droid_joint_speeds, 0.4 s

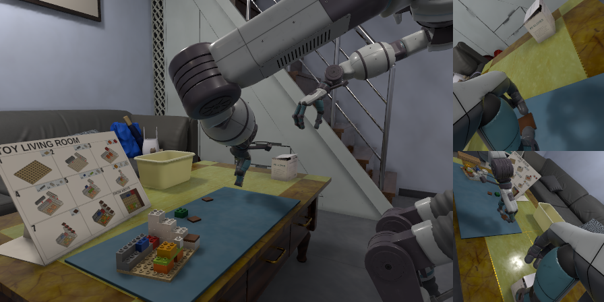R joints 80 97 -68 119 106 -34 -36, 543 -459 276, 0 0 -100, 70 71 0, 50, tips 22 23 153, 30 93 155, 6 93 154. L joints 94 27 -94 96 37 -42 19, 687 -91 56, 16 8 -98, -45 89 0, 13, tips 24 -34 133, 26 -80 135, 9 -55 82. Torso joints 288. Camera 105 865 369, 55 -82 -16, -83 -56 1

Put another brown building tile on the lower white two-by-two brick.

[0.00, 0.00, 0.00, 0.00, 0.00, 0.00, 0.00, 0.58, 0.000, 0.000, 0.000, 0.000, 0.000, 0.000, 0.000, 0.000, 0.000, 0.08, 0.19, 0.00, 0.19, 0.15, 0.00, -0.11, 1.00, 0.000, 0.000, 0.000, 0.000, 0.000, 0.000, 0.000, 0.000, 0.000, 0.000]
